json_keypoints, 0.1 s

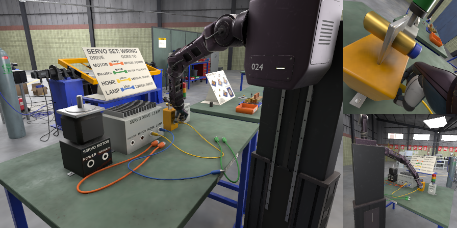R -96 -660 46, 20 -8 -98, -95 -25 -18, 4, tips 11 26 91, 15 48 93, 6 38 52, -8 36 46, -19 35 42. Base. Camera 641 298 471, -56 -78 -29, -81 58 -1
{"arm": {"points": [-120.3, -650.3, 163.1, -84.2, -657.0, 48.2, -107.3, -663.0, 43.9], "thumb": [11.4, 26.5, 90.7], "index": [15.0, 48.2, 93.3], "middle": [5.6, 38.4, 52.2], "ring": [-8.5, 36.3, 46.3], "little": [-18.9, 35.0, 42.2]}, "base": [0.0, 0.0, 0.000]}

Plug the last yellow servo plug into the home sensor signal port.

{"arm": {"points": [-120.1, -652.4, 163.7, -83.6, -659.2, 48.9, -107.5, -665.5, 44.4], "thumb": [11.9, 24.4, 90.7], "index": [15.0, 50.2, 93.3], "middle": [5.6, 38.4, 52.6], "ring": [-8.6, 36.3, 46.1], "little": [-17.8, 34.3, 42.9]}, "base": [-0.1, 0.0, 0.000]}
